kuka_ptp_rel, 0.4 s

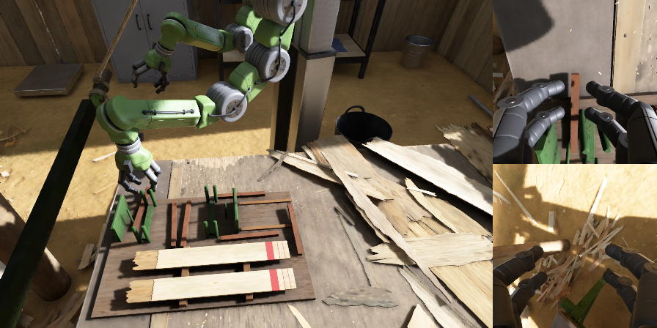R joints -27 -45 76 86 122 111 -22, 466 -114 865, 55 -14 -82, -83 -17 -53, 73, tips 18 -45 147, 18 44 146, -18 44 146, -18 -44 146. L joints 17 10 37 62 125 142 89, 527 328 775, 0 0 -100, -95 32 0, 25, tips 18 20 147, 18 -20 146, -18 -21 147, -18 20 147. Torso joints 618. Base. Camera 413 994 1438, -21 -69 -69, -95 30 0

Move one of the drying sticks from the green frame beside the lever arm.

R: GRIP(73.1)
L: PTP_REL {A1 -0.13, A2 0.73, A3 -4.33, A4 1.00, A5 3.71, A6 -5.04, A7 3.82}
L: GRIP(18.5)
L: SET_thumb({thumb_x 0.0, thumb_y -3.8, thumb_z -0.8})
L: SET_index({index_x 0.0, index_y 5.2, index_z -1.7})
L: SET_middle({middle_x 0.0, middle_y 6.5, middle_z -1.8})
L: SET_ring({ring_x 0.0, ring_y -5.5, ring_z -1.4})
